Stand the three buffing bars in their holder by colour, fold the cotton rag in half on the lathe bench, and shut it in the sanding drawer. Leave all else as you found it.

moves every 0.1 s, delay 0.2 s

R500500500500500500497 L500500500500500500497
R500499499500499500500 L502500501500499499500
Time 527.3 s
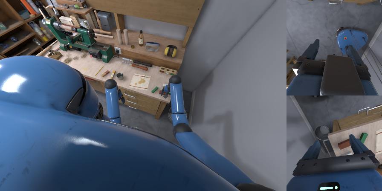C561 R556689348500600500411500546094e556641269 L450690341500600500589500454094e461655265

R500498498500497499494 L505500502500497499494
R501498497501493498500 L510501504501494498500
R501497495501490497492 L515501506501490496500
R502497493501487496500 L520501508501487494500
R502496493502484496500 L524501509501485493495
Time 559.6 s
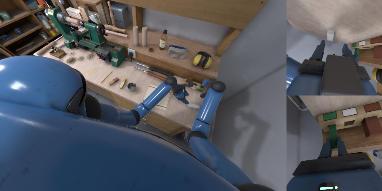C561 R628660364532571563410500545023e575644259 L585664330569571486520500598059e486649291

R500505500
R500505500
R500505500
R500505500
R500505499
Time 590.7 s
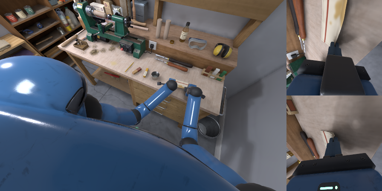C561 R598679362523577560473564428002e564649251 L562679376523577560473564428003e487648292

R499500500500500500518 L499500499500500500518
hold
L500500500
hold
hold
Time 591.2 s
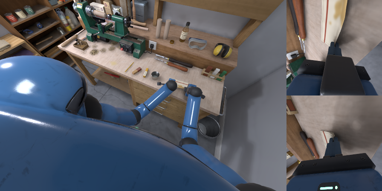C561 R598679362523577560473564428002e564649251 L562679375523577560473564428003e487648291

hold
R500499499 L500499499
R499496497 L499497497
R498493495 L498493495
R496487491 L496486491
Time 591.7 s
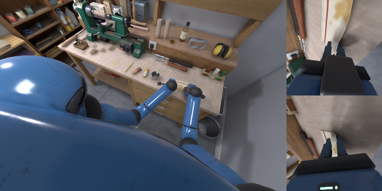C561 R598679362523577560473564428020e564649251 L562679375523577560473564428021e487648291

R495480487 L494480486500500500503
R496476487498500501500 L491479480
R497476489495500502500 L488481475500500501506
R499481495492500503500 L484491471499501501500
R502487502489500504500 L481503468498501501505
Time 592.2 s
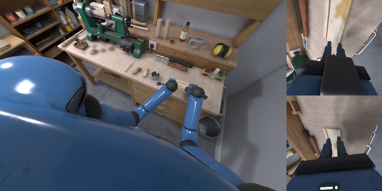C561 R596669356522578558473562427020e564650250 L559670368523577560473564428027e483650287

R505494508485500505500 L478516466498502501500
R506500511483501506500 L476527465497502501504
R506501512483501506500 L477534470496502501500
R507501512483500506500 L479538476496503502500
R507501512483500507500 L484542487496504502500
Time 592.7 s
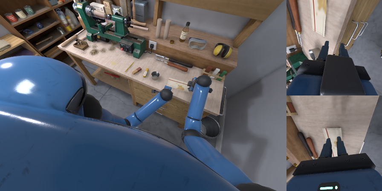C561 R598665359514593534467536413020e570640268 L546679348523580556469560426036e468655275

R507500511483500507500 L489544498496504502500
R506499510485500506500 L494539507497503502500
R505499509488500505500 L499532513497502501500
R503500506492500503500 L502522513498502501500
R502500503495500502500 L502513509
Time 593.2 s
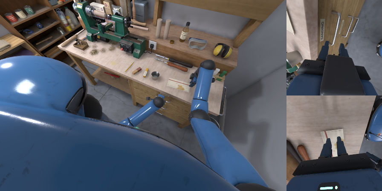C561 R602665365502600505465505407020e577622288 L541701348524584549463554425036e463655272

L501505504499501500500
L500500501
R500499500500500500500
R500499500
L500500500
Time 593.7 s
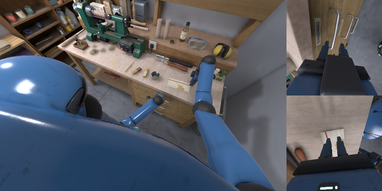C561 R602665366500600500465500406020e578618291 L542704350524585547461553425036e465655273

L501504503
L502508506
L503514509
L503518511
L503518512
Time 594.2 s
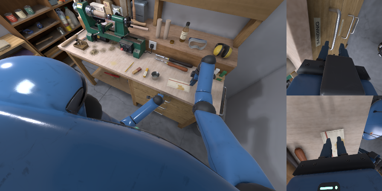C561 R602665366500600500465500406020e578618291 L542707352524585547461553425036e466655275

L504516510
L503512506
L502506504
L501503502
hold
